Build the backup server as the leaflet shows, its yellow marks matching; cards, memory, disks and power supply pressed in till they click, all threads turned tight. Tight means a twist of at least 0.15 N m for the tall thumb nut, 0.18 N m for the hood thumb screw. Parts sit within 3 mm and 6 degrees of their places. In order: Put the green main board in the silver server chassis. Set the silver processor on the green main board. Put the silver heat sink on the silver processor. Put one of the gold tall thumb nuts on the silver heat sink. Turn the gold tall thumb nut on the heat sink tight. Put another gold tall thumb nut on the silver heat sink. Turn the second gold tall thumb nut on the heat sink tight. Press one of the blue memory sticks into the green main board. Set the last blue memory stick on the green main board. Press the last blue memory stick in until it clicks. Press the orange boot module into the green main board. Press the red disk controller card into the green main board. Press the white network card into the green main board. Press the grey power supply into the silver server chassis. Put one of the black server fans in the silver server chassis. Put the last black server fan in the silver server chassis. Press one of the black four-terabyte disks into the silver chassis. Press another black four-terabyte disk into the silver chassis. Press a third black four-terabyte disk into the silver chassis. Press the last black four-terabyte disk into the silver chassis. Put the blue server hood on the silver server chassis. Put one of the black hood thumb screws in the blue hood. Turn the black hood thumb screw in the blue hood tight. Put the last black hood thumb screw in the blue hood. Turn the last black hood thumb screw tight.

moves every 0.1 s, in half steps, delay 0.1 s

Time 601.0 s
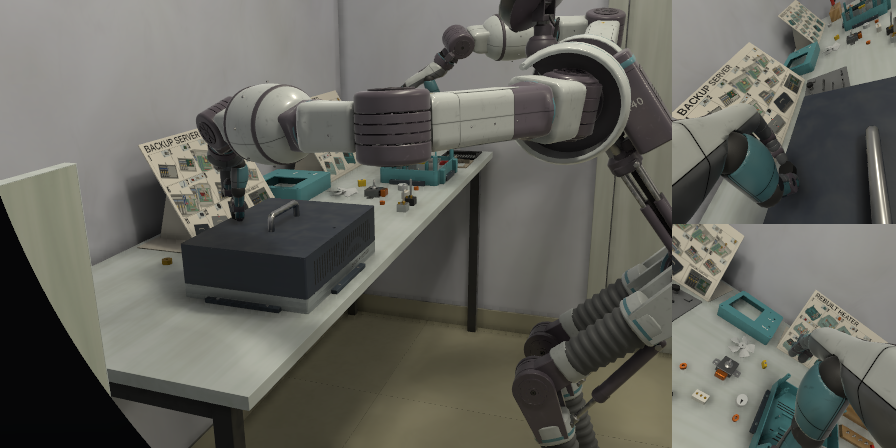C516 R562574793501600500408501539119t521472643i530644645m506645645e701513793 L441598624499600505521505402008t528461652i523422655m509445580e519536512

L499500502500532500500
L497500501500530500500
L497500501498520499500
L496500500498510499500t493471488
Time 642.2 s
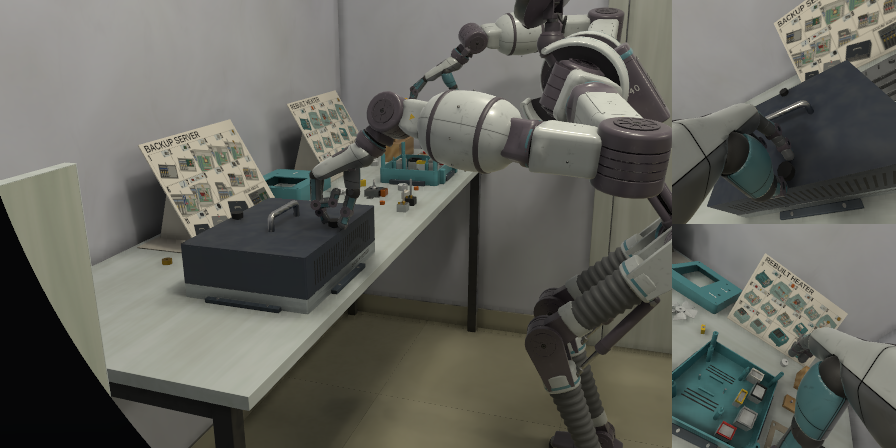C516 R584574851501600500408501539119t521472643i530644645m506645645e723513851 L496598601495600501599505485010t511462653i534418655m509445588e618555530

Lt506495498i496506499
Lt502490498i499511498
Lt500490498i501511498
Lt499491498
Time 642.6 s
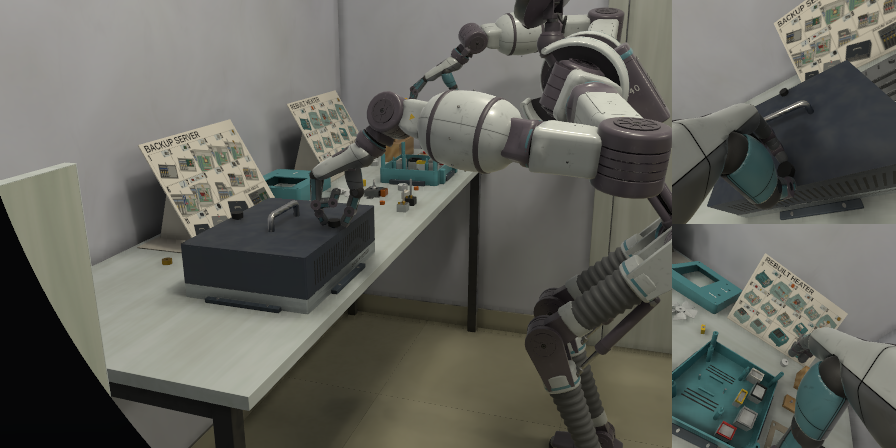C516 R584574851501600500408501539119t521472643i530644645m506645645e723513851 L496598601495600501599505485010t521463652i524419654m509445588e618555530

Lt497491498i503509498
Lt496490498i504509498
Lt495489499i506510498
Lt495488499i506511498
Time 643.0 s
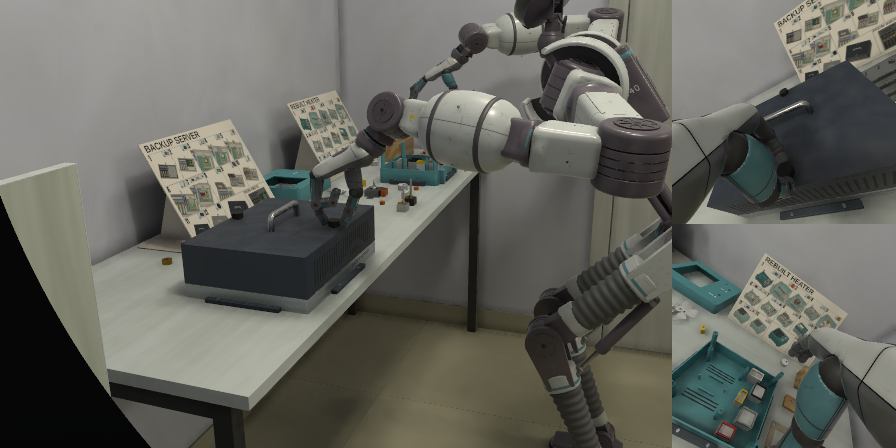C516 R584574851501600500408501539119t521472643i530644645m506645645e723513851 L496598602495600501599505485009t519462653i526420655m509445588e618555530

Lt496487498i506512497
Lt496486498i504512497
Lt498486498i502512497
Lt495495500i503504500
